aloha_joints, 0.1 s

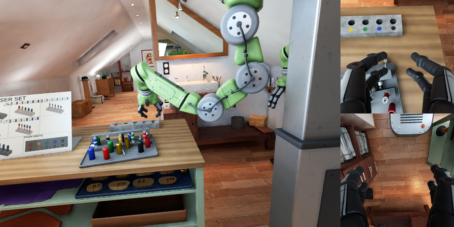R joints -9 -57 96 79 107 163 25, 356 -155 128, 0 0 -100, 0 100 0, 126, tips 18 -74 147, 18 74 147, -18 74 147, -18 -74 147. L joints 70 -15 55 84 88 -137 86, 356 534 134, 59 -3 -81, -5 -100 1, 46, tips 18 34 147, 18 -28 147, -18 -28 147, -18 28 147. Torso joints 723. Base. Camera -585 448 369, 97 -1 -25, -3 -100 -7
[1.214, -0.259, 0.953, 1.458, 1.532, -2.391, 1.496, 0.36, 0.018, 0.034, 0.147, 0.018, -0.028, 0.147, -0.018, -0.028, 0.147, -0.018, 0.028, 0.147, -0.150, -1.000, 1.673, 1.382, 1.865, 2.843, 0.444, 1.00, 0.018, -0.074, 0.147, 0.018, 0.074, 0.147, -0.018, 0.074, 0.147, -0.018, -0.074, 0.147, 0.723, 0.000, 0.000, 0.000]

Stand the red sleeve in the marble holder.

[1.405, -0.295, 0.969, 1.463, 1.738, -2.484, 1.449, 0.20, 0.018, 0.025, 0.144, 0.018, -0.011, 0.142, -0.018, -0.011, 0.142, -0.018, 0.011, 0.142, -0.151, -1.005, 1.679, 1.379, 1.874, 2.832, 0.454, 1.00, 0.018, -0.074, 0.147, 0.018, 0.074, 0.147, -0.018, 0.074, 0.147, -0.018, -0.074, 0.147, 0.723, 0.000, 0.000, 0.000]
